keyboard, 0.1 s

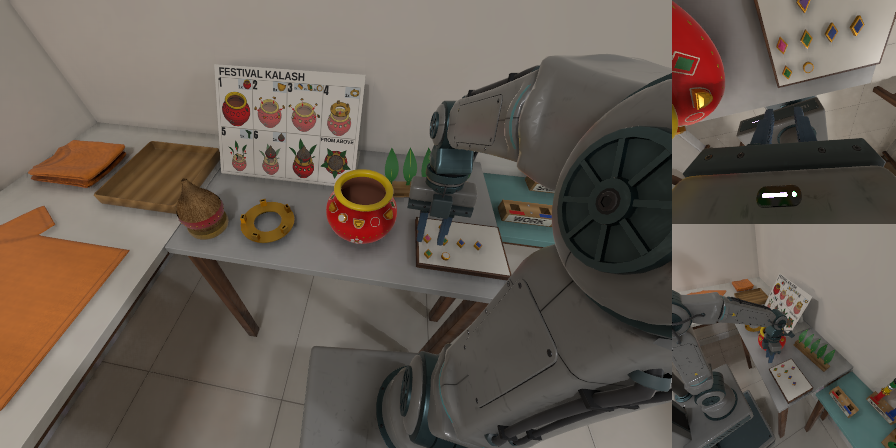R 194 442 334, 1 97 -23, 95 -8 -29, 29. Base. Camera 557, 0 77 64, 100 0 0

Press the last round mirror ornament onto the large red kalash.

> d18 f8 w8 k3 q2 j2
